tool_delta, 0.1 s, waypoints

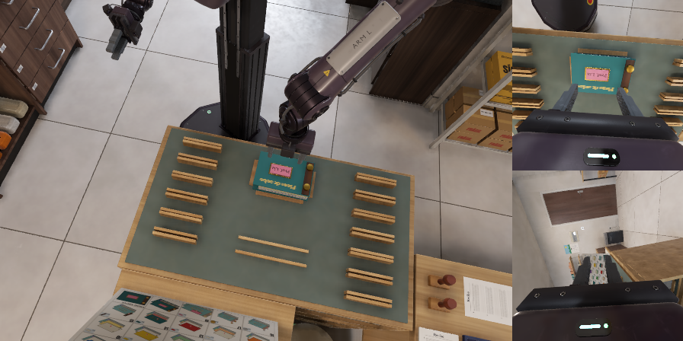R -377 830 741, -28 14 -95, 9 99 12, 26. L 128 835 414, 0 100 -1, 98 -1 -22, 71. Base. Camera 988, 5 91 40, 100 -6 0

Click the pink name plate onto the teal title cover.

R500500500500500500500 L499500498501501500500 B500500500
